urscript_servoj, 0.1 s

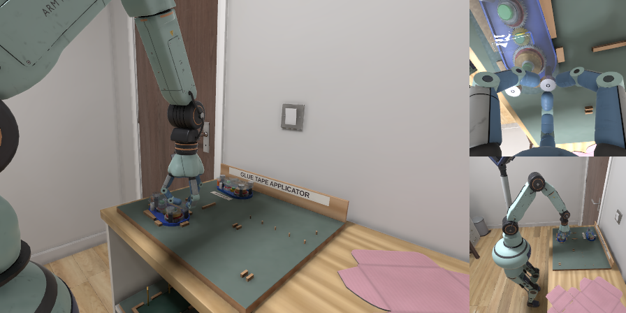R joints -16 29 118 -3 29 62, 404 119 61, -1 0 -100, 73 -68 -1, 24, tips 0 -20 132, 17 10 132, -18 10 132. Torso joints 303. Base. Camera 15 -418 357, 72 66 -23, 68 -73 4
servoj([-0.2779, 0.5015, 2.0526, -0.0541, 0.5020, 1.0783])
rq_move(211)
set_thumb([0.000, -0.020, 0.132])
set_index([0.017, 0.010, 0.132])
set_middle([-0.018, 0.010, 0.132])
set_torso([0.303])
set_base([0.000, 0.000, 0.0000])

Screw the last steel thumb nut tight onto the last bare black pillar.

servoj([-0.2808, 0.5065, 2.0516, -0.0581, 0.4984, 0.9006])
set_middle([-0.018, 0.009, 0.132])
set_base([0.000, 0.000, -0.0001])
